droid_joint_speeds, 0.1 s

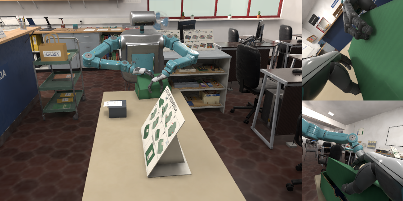R joints 79 47 -99 132 -4 -28 111, 407 20 124, -2 72 -70, 81 42 41, 61, tips 15 10 124, 21 86 125, 4 86 125. L joints 82 31 -80 86 96 -52 -38, 543 41 63, 6 -8 -99, -11 99 -9, 64, tips 15 -7 125, 21 -87 126, 4 -85 125. Torso joints 230. Base. Camera 2245 -262 715, -91 14 -39, 16 99 0

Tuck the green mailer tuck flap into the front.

[0.36, 0.11, -0.27, 0.14, 0.51, -0.08, -0.05, 0.40, 0.000, 0.000, 0.000, 0.000, 0.000, 0.000, 0.000, 0.000, 0.000, 0.00, 0.00, 0.00, -0.01, 0.00, 0.00, -0.01, 0.33, 0.009, -0.004, -0.001, 0.000, 0.000, 0.000, 0.000, 0.000, 0.000, 0.000, 0.000, 0.000, 0.00]
